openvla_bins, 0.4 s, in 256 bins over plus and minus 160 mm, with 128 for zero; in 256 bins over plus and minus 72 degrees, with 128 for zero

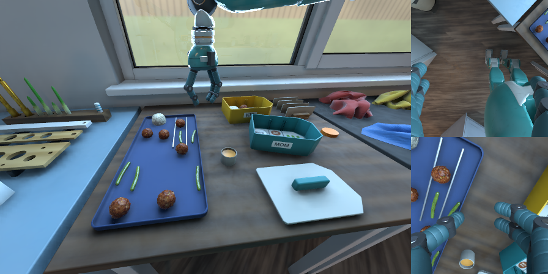R -7 -124 446, 0 81 58, 82 -33 46, 38, tips 0 -28 146, 12 27 146, -12 27 146. L -303 -55 -195, 0 81 58, 70 -42 58, 126, tips 0 75 145, 12 -74 147, -12 -74 147. Base. Head -46 36. Camera 267, 0 -81 -58

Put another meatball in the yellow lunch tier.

63 160 98 129 97 104 77 128 128 128 128 128 128 128 128 128 128 128 128 128 128 128 255 128 128 128 128 128 128 128 128 128 128 128 128 128 128
